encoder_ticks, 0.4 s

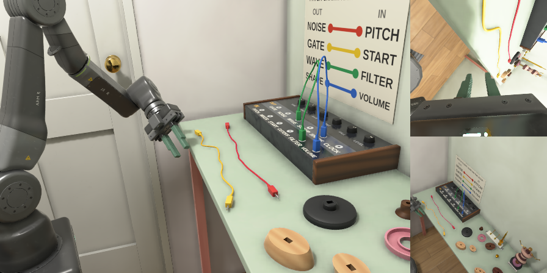R joints -26 32 106 -53 74 16, 489 -22 25, 12 -80 -59, 60 -42 68, 28. Torso joints 250. Base. Camera 199 -816 401, 39 84 -38, 89 -45 -8
1748,2407,3254,1445,2890,2234,28,250,0,0,2048

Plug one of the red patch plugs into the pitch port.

1751,2409,3242,1459,2897,2229,28,250,0,0,2048
